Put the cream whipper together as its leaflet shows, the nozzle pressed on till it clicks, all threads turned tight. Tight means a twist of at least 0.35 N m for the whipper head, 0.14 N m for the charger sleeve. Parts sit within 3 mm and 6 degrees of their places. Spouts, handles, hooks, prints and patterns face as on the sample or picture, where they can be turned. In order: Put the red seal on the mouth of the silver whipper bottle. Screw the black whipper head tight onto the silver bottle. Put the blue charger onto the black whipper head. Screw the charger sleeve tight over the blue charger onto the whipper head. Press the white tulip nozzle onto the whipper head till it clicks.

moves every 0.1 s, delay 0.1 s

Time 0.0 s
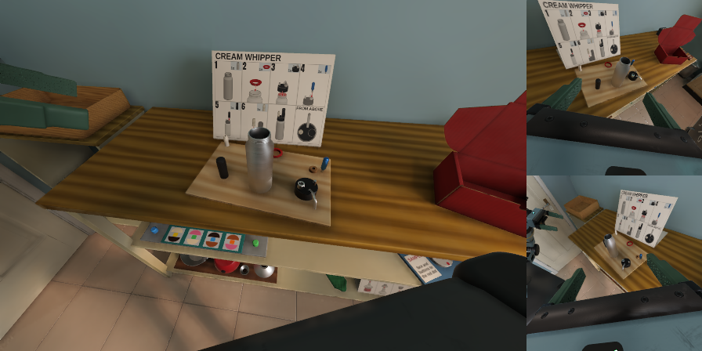C547 R571499279438550561571503570110e647535247 L444523302565550557567498426110e372557242 E488547

hold
R500497499 L500496500e499495498
R500489499e500490498 L500488499e498486496
R501483499501500500500e501484497 L500482498501500500500e498479494
R501482499e501483498 L500483499e498479493
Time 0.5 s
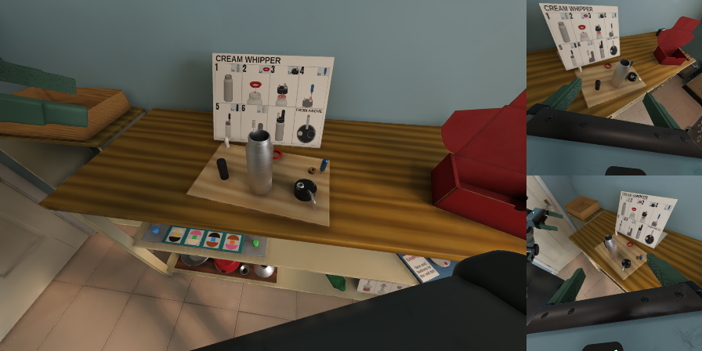C547 R571498280438549561571503570110e647536248 L444522303565549558567498426110e371558243 E488547

R500488501e500487499 L500489501e499484494
R499496503499500500500e500494501 L499497502499500500500e499493496
hold
R500500500 L500501501
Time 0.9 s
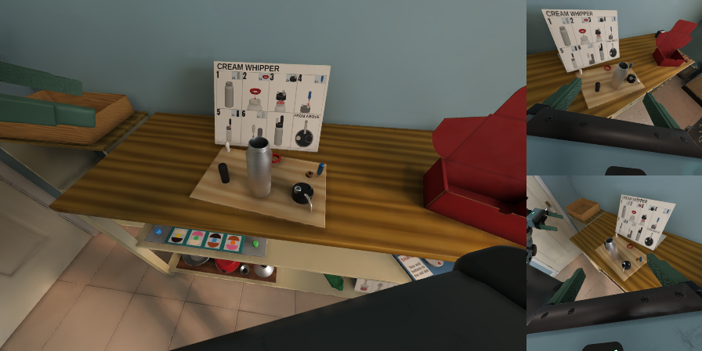C547 R570500282438550561571503570110e647536249 L443524305565550557567498426110e370556242 E488547

hold
hold
B500501499
R500500500 B503505490
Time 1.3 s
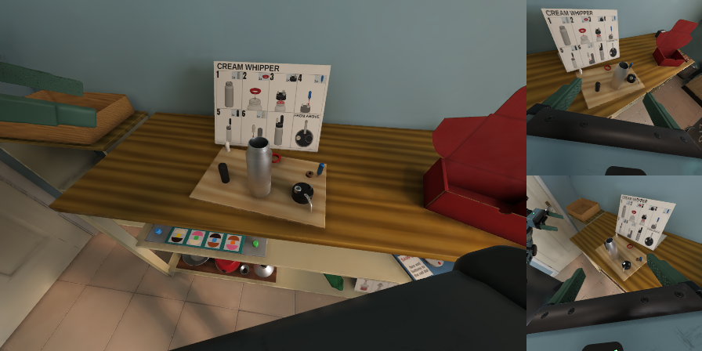C547 R570500282438550561571503570110e647536249 L443524305565550557567498426110e370556242 E488547

B508511474
B514518457
B518524445
B520528437
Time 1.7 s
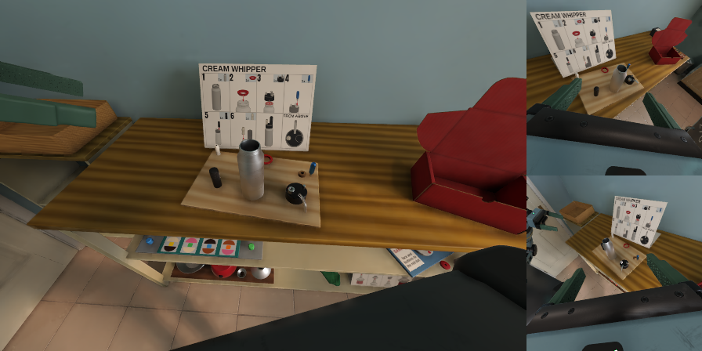C547 R570500282438549561571503570110e647537252 L443524305565550557567498426110e371556239 E488547

B521528436
B520527438
B517523447
B512517459
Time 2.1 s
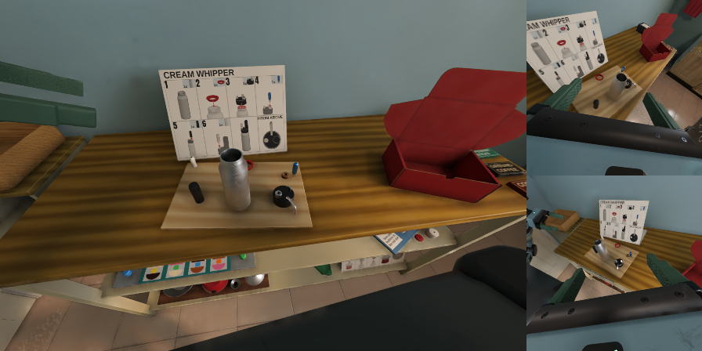C547 R570500282438550561571503570110e647536251 L443524305565550557567498426110e371556239 E488547

B507510475
hold
hold
hold
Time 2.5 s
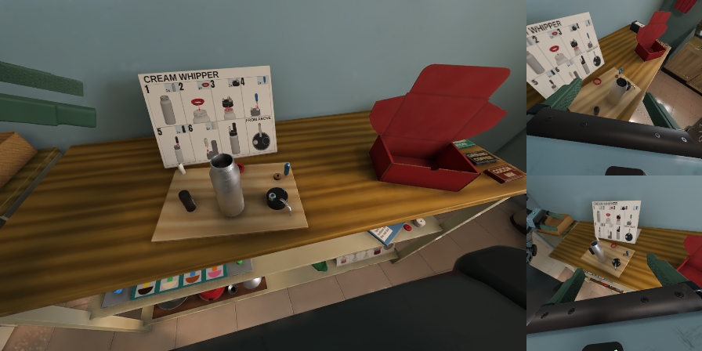C547 R570500282438550561571503570110e647536249 L443524305565550557567498426110e371556242 E488547

hold
hold
hold
hold
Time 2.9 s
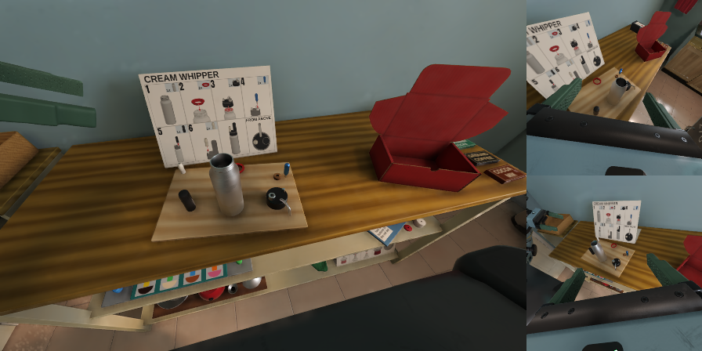C547 R570500282438550561571503570110e647536249 L443524305565550557567498426110e370556242 E488547

hold
E511492
E531478
E548466
E548466
E532477
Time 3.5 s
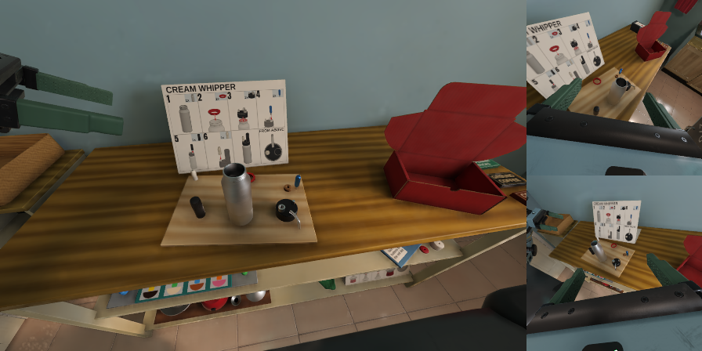C543 R575502274445550567578503562110e648538233 L451526310571550550559498419110e373558255 E494543

hold
hold
hold
hold
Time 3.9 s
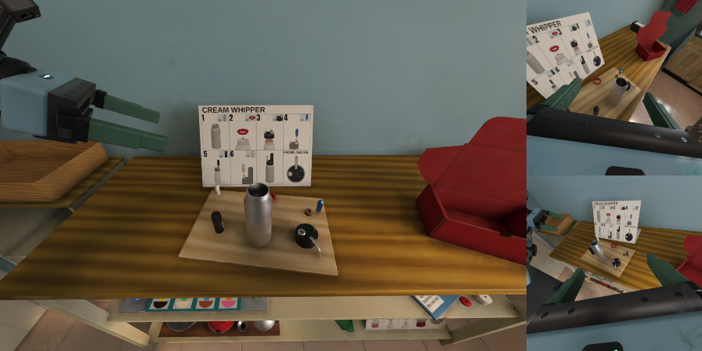C538 R580503265453550573585503553110e648540216 L461528314576550542550498413110e376560268 E500538

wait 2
R498506504502495499460 L502506500501500499500
R496513510504489498460 L505514499502501497500
R494523517506481497460 L509525500503501495500
R492531523509474495500 L513534499503502494500
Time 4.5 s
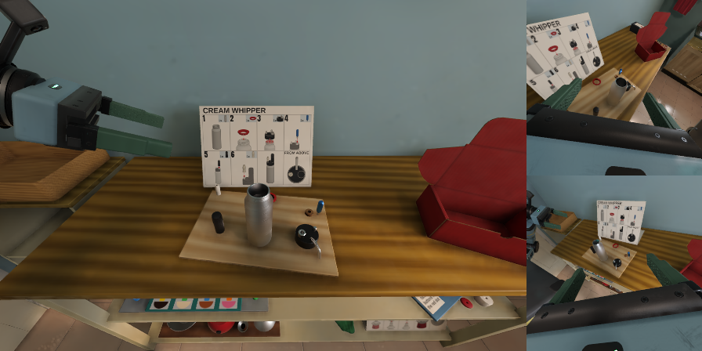C538 R579506267448548570580500560110e648545220 L462531314577548542549498413110e376563267 E500538

R489538529510470495460 L516543499504502492500
R486543532510471495460 L518550499506502490500
R481543534506479494460 L519553497506502490500
R477539535501489492460 L518551497505502490500
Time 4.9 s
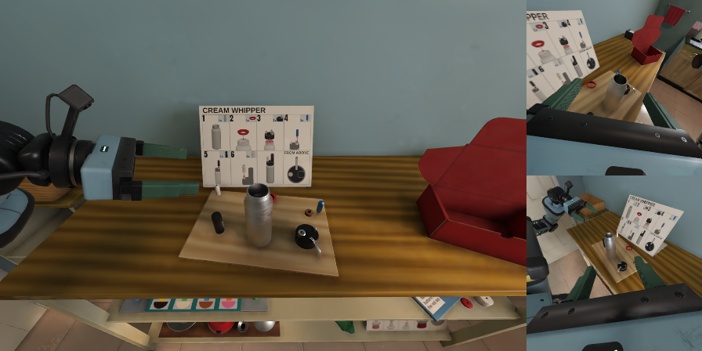C538 R574523278425544549548484586062e641570238 L469549314583535543546499411110e374579256 E500538

R475535535496499491460e497497510 L518545498505502491500
R475531534493506490466e499487515 L518540500504502493500
R475528533492510490500e498481520 L517533502503502494500
R476527533491512491500e493482527 L516525503503501495500
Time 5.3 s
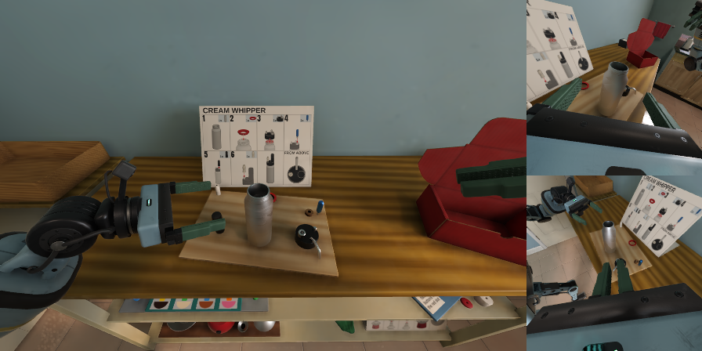C538 R563539294428555542539483590005e638571245 L477570313588521543544500410110e379596245 E500538

R475527533491513491500e484488536 L514518503502500497500
R473530536490514490500 L512512503501500498500
R471532539488515489500 L509506504
R469533540487516490500 L505502502500501499500
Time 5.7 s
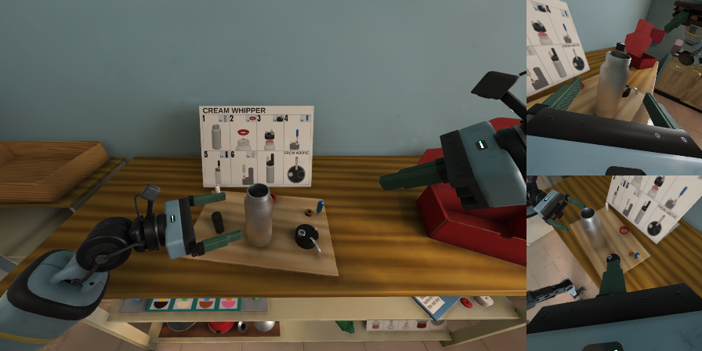C538 R551552308445571544552489585000e631566260 L483578315589514542543501410110e384603243 E500538

R469532539488516490500
R469532539488516490500e458491538
R469531539487516491500e461482533
R469531539487516492500e457484530
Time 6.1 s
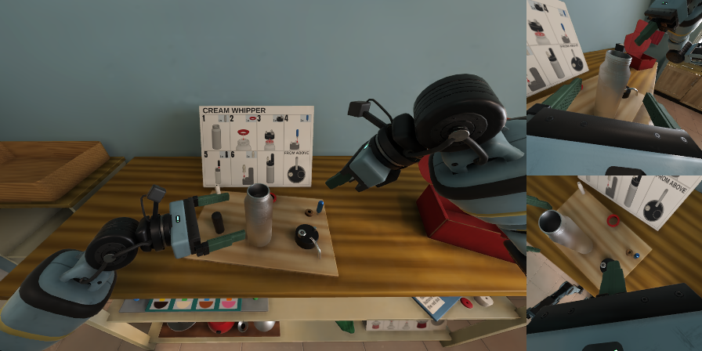C538 R536567325466586537568495573000e612565280 L485579315590513542542500409110e386604243 E500538

R469530538487516492500e454483527
R470529537487516492500e452484523
R472527536488516493500e448488519
R476526531489514495500
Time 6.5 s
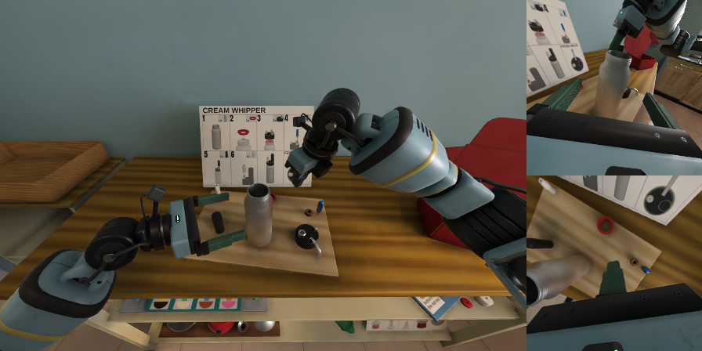C538 R521581341485596523582499558000e592557292 L485579315590514542542500409110e386604243 E500538

R479525528490512496500
R482524525491511496500
R485524521491509496500
R489523517493507497500
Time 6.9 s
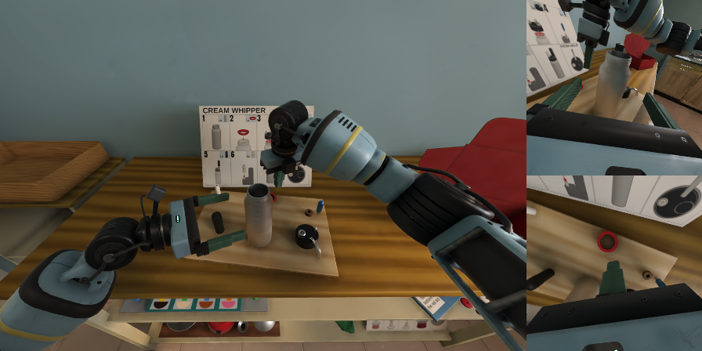C538 R510593352496600508590500543000e568555297 L485579315590514542542500409110e386604243 E500538

R495517511496505498500
R500510506498503499500
R501504502
R501501501
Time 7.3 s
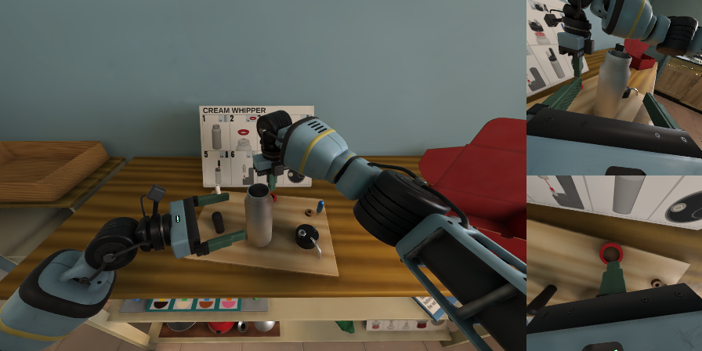C538 R507601357500600500593500538000e555554296 L485579315590514542542500409110e386604243 E500538

hold
hold
L504502503
L510505506499499501500
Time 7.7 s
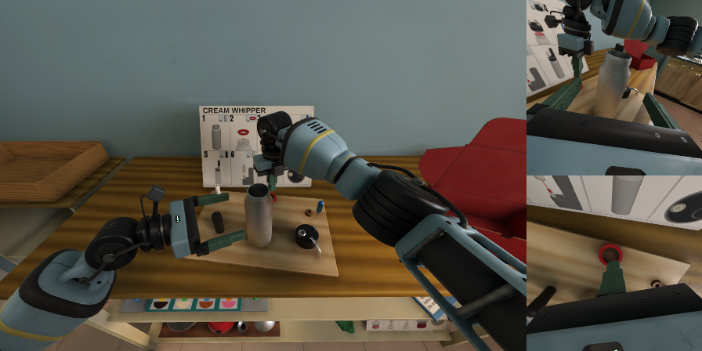C538 R507601357500600500593500537000e555554296 L485579315590513542542500409110e386604243 E500538

R500500500 L517506509
L523507512500500500500
L526507513
R500501500 L526506512
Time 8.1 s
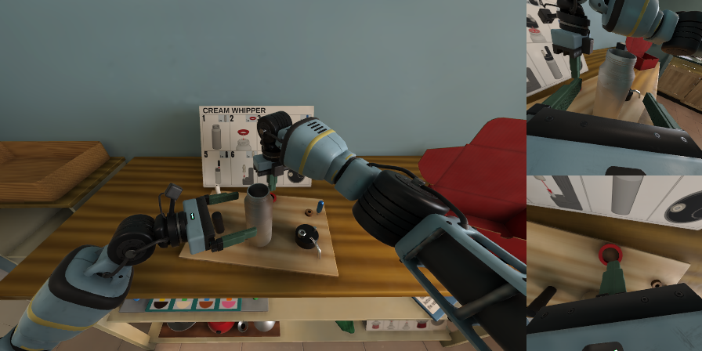C538 R507601357500600500593500537000e555554297 L492581319590514542543500410110e393607248 E500538

R499506499 L520504509
R497513499 L513502506
R496521499 L506501503
R495525500
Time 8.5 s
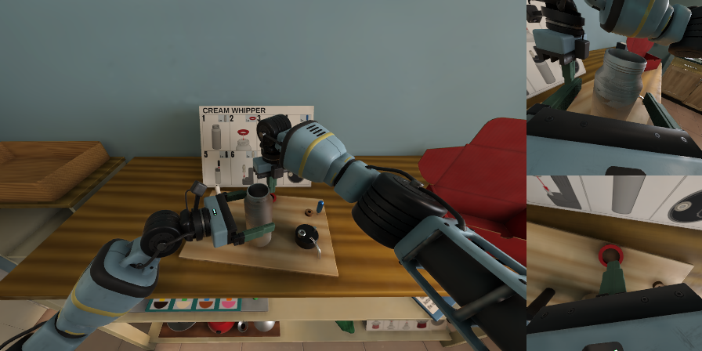C538 R506604357500600500593500537000e554555296 L501584323590514542542500409110e401610253 E500538

R497521501 L500500500
R499513501
R500507500
R500502500
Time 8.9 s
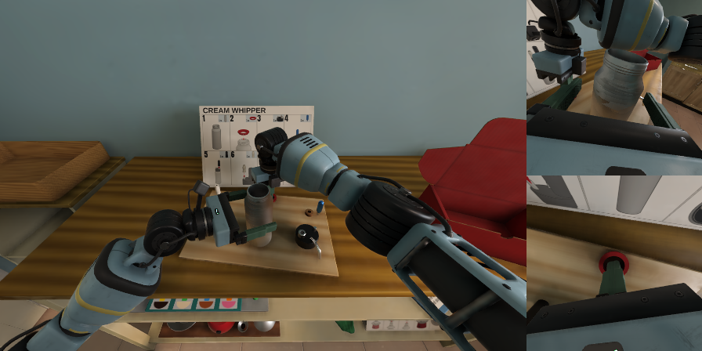C538 R505613357500600500593500537000e553559296 L501584324590514542543500409110e402610253 E500538

hold
hold
R499500500
R499501500
R500503500
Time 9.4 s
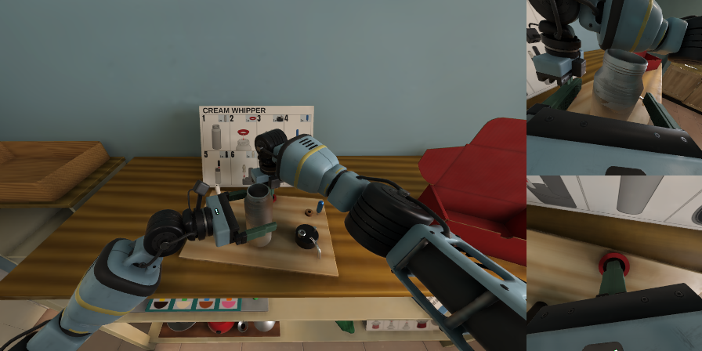C538 R505614357500600500593500537000e552559295 L501584324590514542543500410110e402610253 E500538

R500504500
R500500500
hold
hold
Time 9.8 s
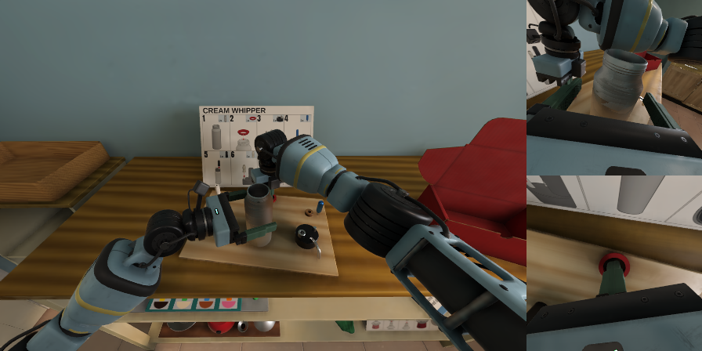C538 R505614357500600500593500537000e552559295 L501584324590514542543500410110e402610253 E500538

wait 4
R500499500
hold
hold
hold
R500500500500500500521 L500500500500500500460
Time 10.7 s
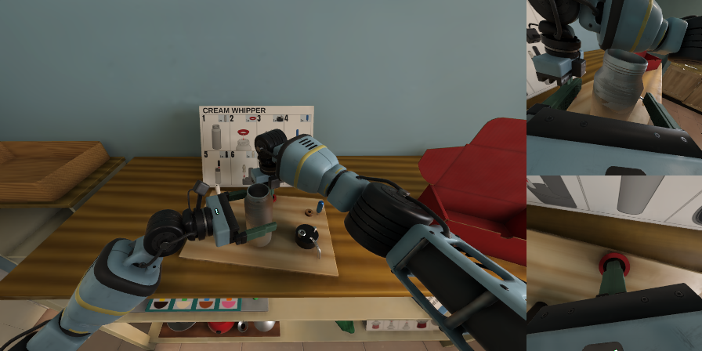C538 R505614357500600500593500537000e552559295 L501584324590514542543500410110e402610253 E500538

L500500499500500500460
L500500499500500500460
L500500500500500500472
hold
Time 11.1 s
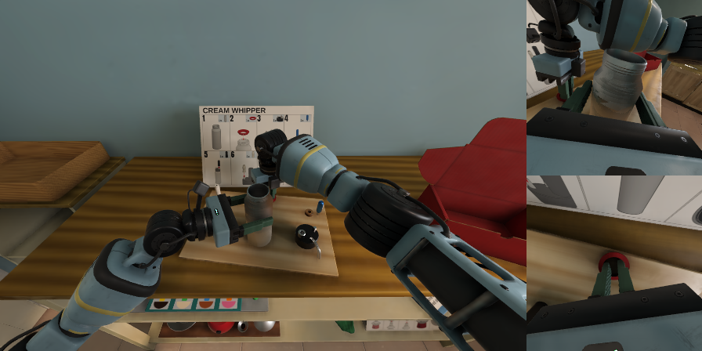C538 R505614357500600500593500537013e552559295 L501584323590514542543500410069e402610253 E500538

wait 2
R500499500
R500495499
R501488498
R501477495
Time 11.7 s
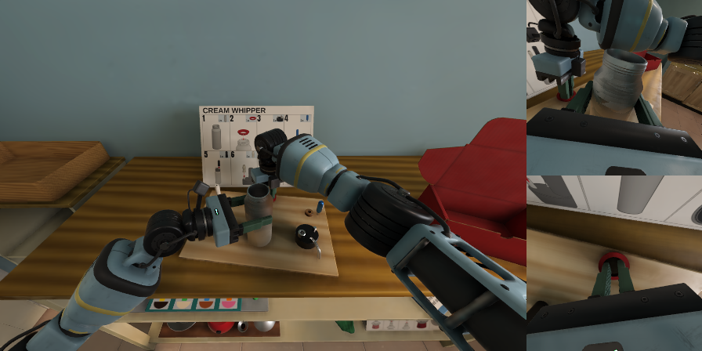C538 R505613357500600500593500537013e553559296 L501584323590514542543500409068e402610253 E500538

R501467491500498500500
R502456486500497500500
R503450481499497500500
R503446479499496500500e519470502
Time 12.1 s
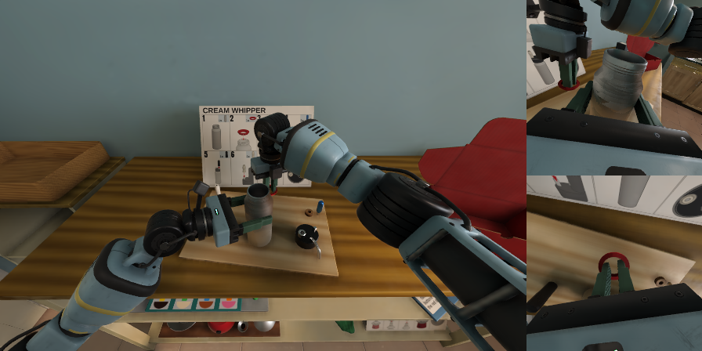C538 R506599353500600500592500539014e558554297 L501584323590514542542500409068e402610253 E500538

R503445477500496500500e521457501
R503447474500496500500e522454497
R502453471499496500500e517456495
R500462464499496500500e520460493
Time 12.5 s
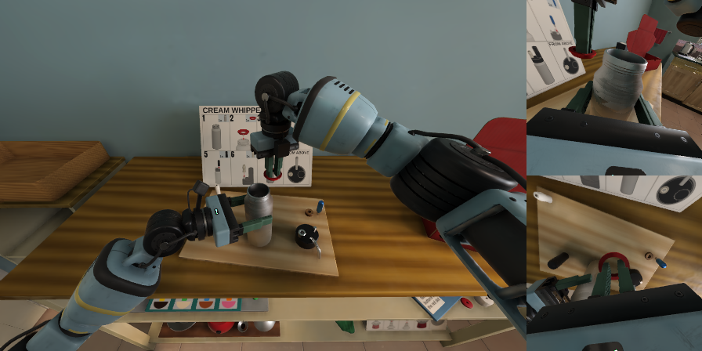C538 R507575343500600501589500545014e567538297 L501583323590514542543500409068e402610253 E500538

R498473458499497500500e520468491
R496484454499497500500e519471490
R494493454499497500500e513481493
R492499462499497500500e508492496
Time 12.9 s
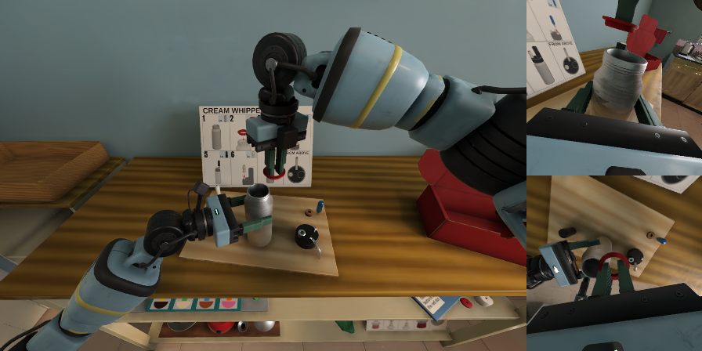C538 R507562326500600501587499550014e576523293 L501584324590514542543500409068e402610253 E500538

R492503475
R493504488499498501500
R495503497
R497502500
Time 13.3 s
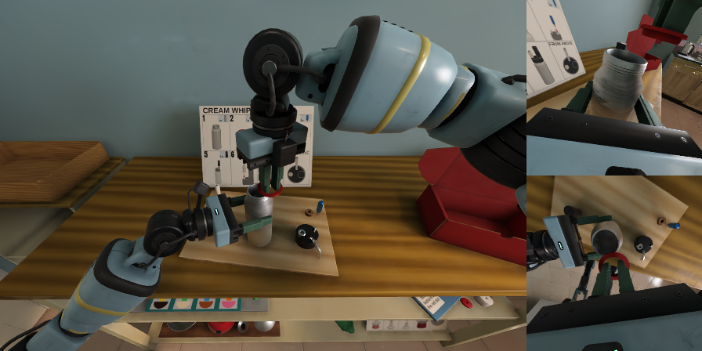C538 R504562314500600500585500553014e578521292 L501584323590514542543500409068e402610253 E500538

hold
hold
hold
hold
R498502503500500499500
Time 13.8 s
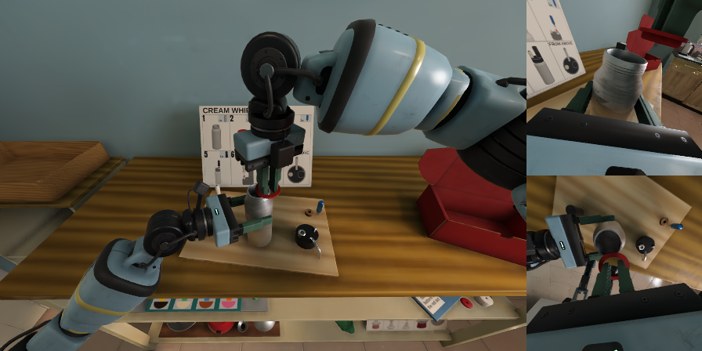C538 R503563313499600500585501553014e577521292 L501584323590514542543500409068e402610253 E500538

R496503506
R494504510
R492505512
R491507512500499500500
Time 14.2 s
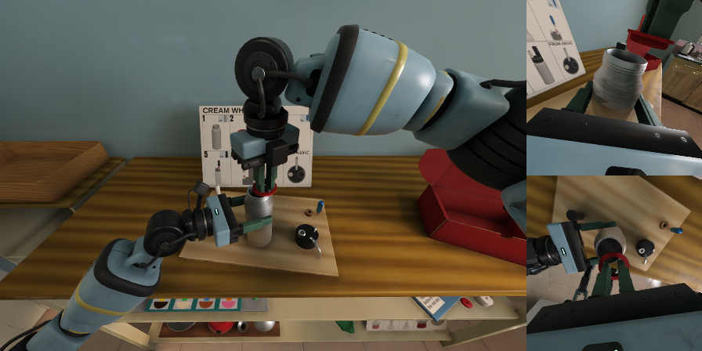C538 R501564317500600500585500553014e575522293 L501584323590514542543500410068e402610253 E500538

R492508510
R495508506
R498507503
R500505502
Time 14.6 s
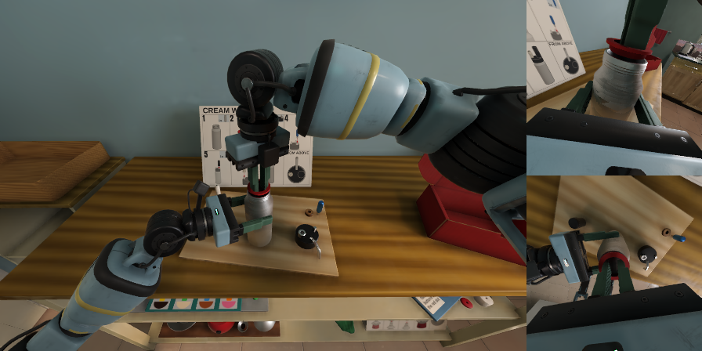C538 R498568320501600500584500554014e570523294 L501584323590514542543500409068e402610253 E500538

R500503501
hold
hold
R500502500500501500493
R500502500500501500493
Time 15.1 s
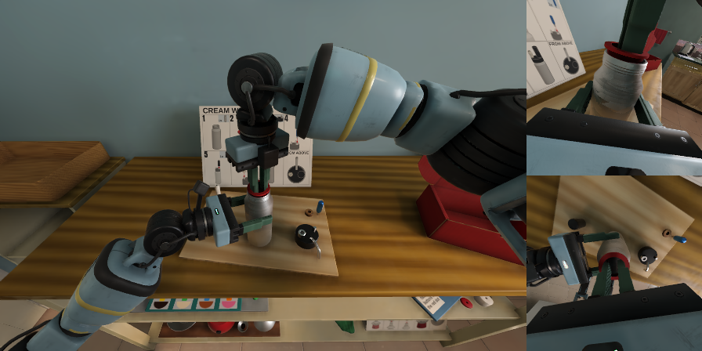C538 R498569321500600500584500554014e570524294 L501584324590514542543500410068e402610253 E500538

R500499500
R500495500500500500495
R500490500
R500487500
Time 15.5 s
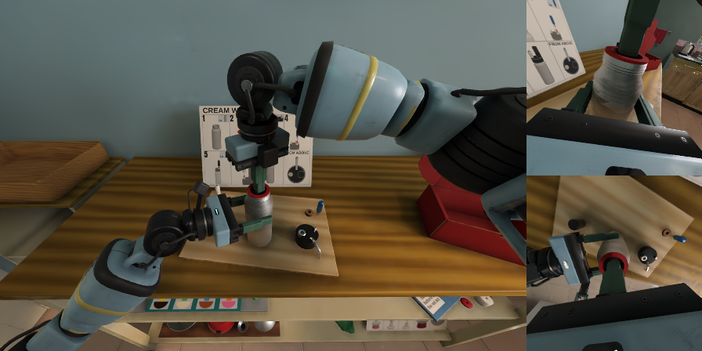C538 R498568321500600500585500553000e570524294 L501584323590514542543500409068e402610253 E500538

R500491500
hold
hold
R503497498500499501540
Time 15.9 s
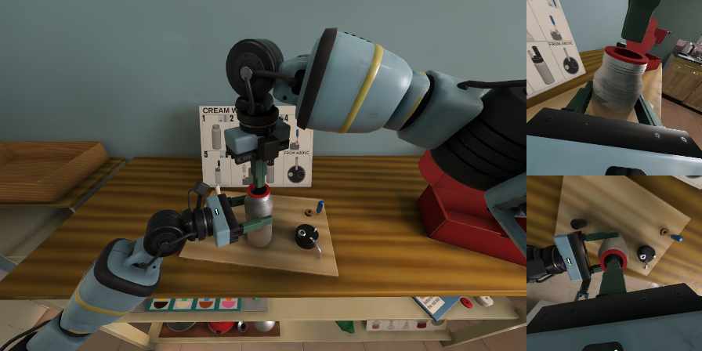C538 R498565321500600500585500553000e570522294 L501584323590514542543500409068e402610253 E500538

R508495495500497501540
R517495491500495500540
R526498488500493500540
R534507488500492500540 L500500500
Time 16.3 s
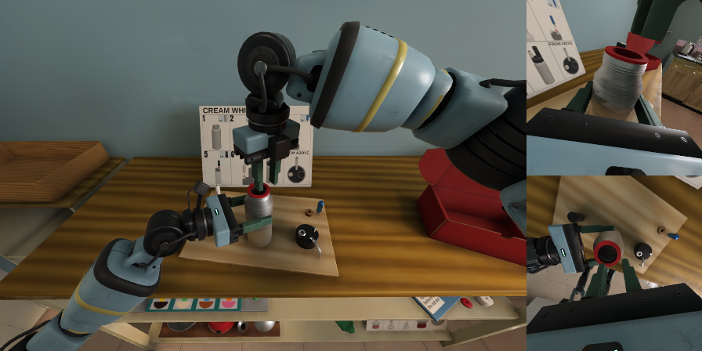C538 R503563318500600500581500558035e575522293 L501584323590514542542500409068e402610253 E500538

R538518490500491500540
R537530496500492500527
R534540503500494500500
R530546507499495499500
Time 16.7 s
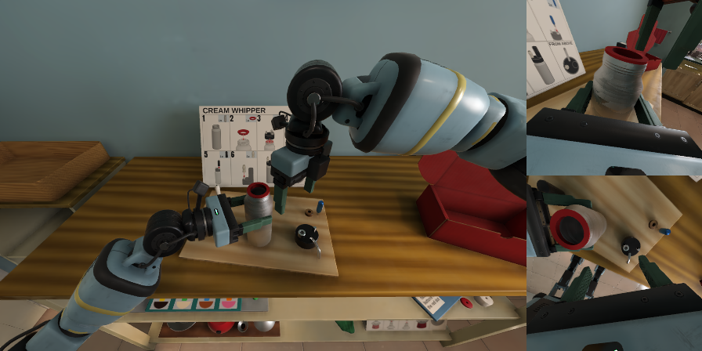C538 R519573315499600501574500568083e591527291 L501584323590514542543500409068e401610253 E500538

R525547508499495499500e520522495
R518542506500496500500
R512534504501496500500
R506524503
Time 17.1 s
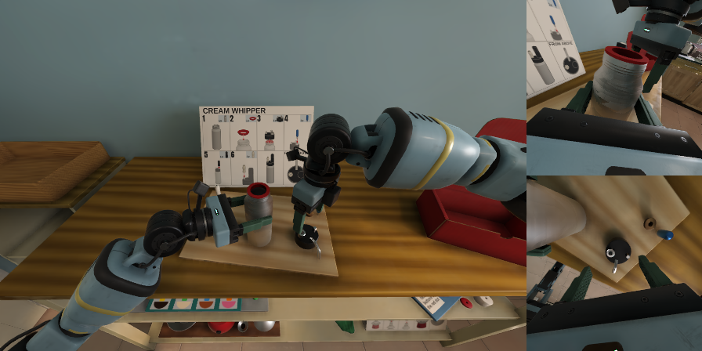C538 R529592318500600500569500573083e601538288 L501584324590514542543500409068e402610253 E500538

R502515501500498500500
R500507500
hold
hold
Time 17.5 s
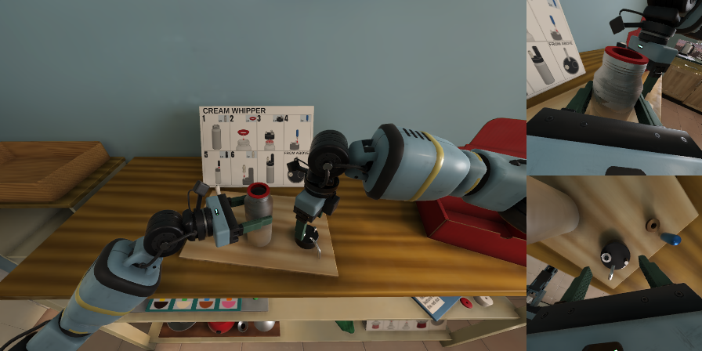C538 R530598318500600500567500575083e603542288 L501584324590514542543500409068e402610253 E500538

R500504500
R501511501
R501518501
R501523501
R500524501
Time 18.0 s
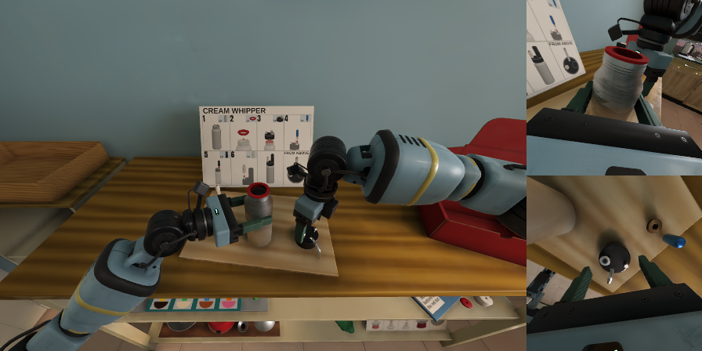C538 R530602318500600500567500575083e603544288 L501584324590514542543500410068e402610253 E500538

R500522501
R500517500
R500511500
R500505500
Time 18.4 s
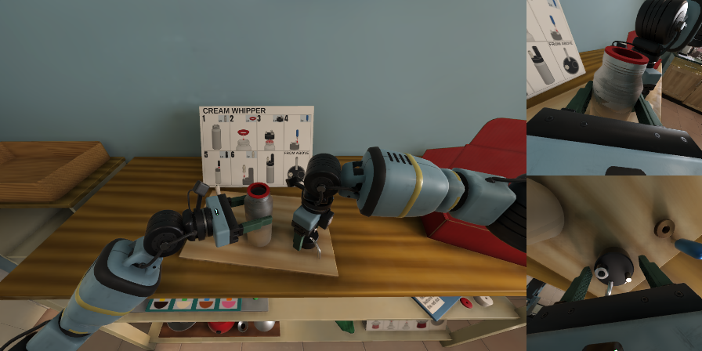C538 R530612319500600500567500575083e602549288 L501584324590514542543500409068e402610253 E500538

hold
hold
R500500500500499499473
R500500499
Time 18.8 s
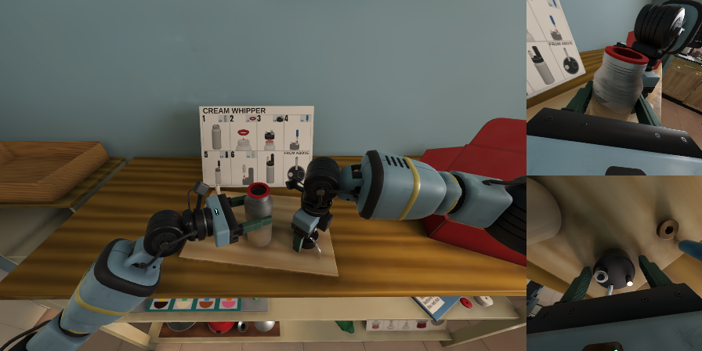C538 R530613319500600500567500575083e602550288 L501584324590514542543500409068e402610253 E500538

hold
R500499500
R500495501499497500500
R499489501499492500500
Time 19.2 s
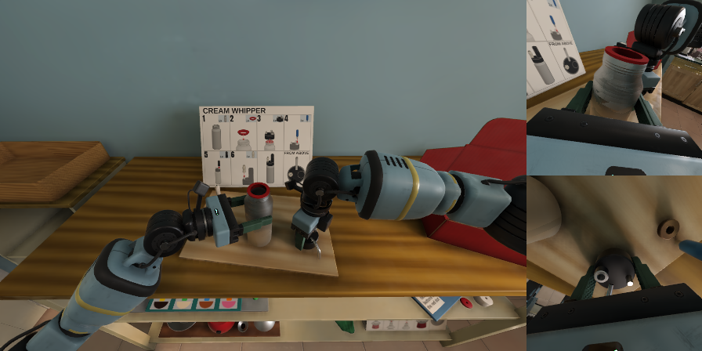C538 R530613318500600500566500576062e602550288 L501584324590514542543500409068e402610253 E500538

R498481503500483500500
R498473506500474500500e497483502
R497465509500465500500e494481503
R495460511500458500500e492482503
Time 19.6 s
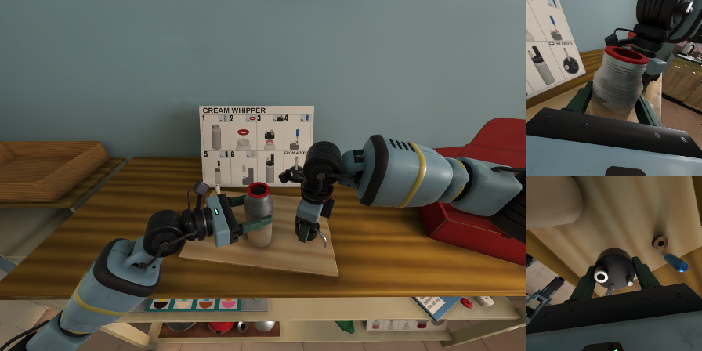C538 R530603320501600500539500592062e601545289 L501583323590514542543500410068e402610253 E500538

R494458513500453501500e490481503
R494457515500450500500e488480503
R494457515500448500500e485481504
R493457514500448500500e485482503
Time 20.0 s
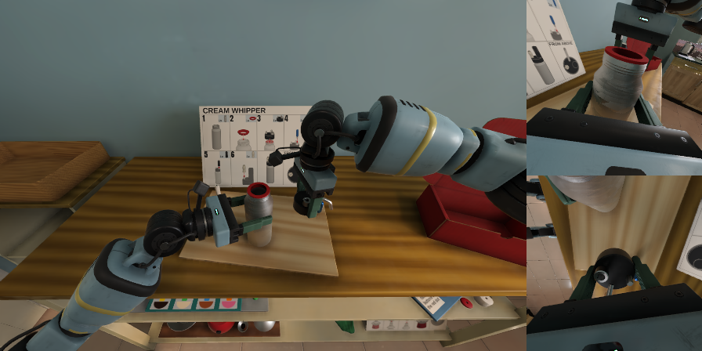C538 R527584327501600500467500595062e597537290 L501584323590514542543500410068e402610253 E500538

R490459511500448500500e481483504
R485461507500448500500e479483504
R478466500500448500500e477476501
R471469494500449500500e474475500
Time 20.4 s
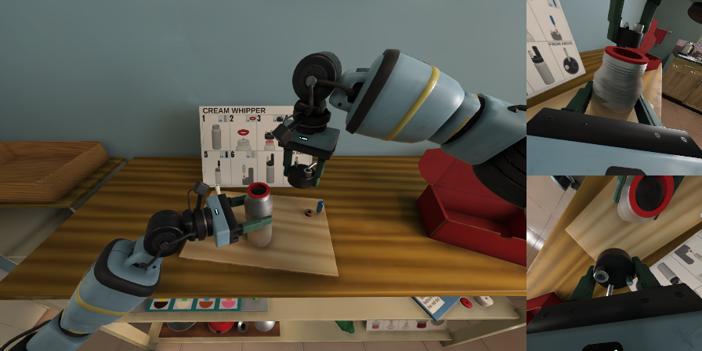C538 R522567331501600499410501543062e588529292 L501584324590514542543500410068e402610253 E500538

R464473487500449500500e471476499
R461478483500449500500e469480499
R463483484500449501500e472489500
R470491486500451500500e475498502
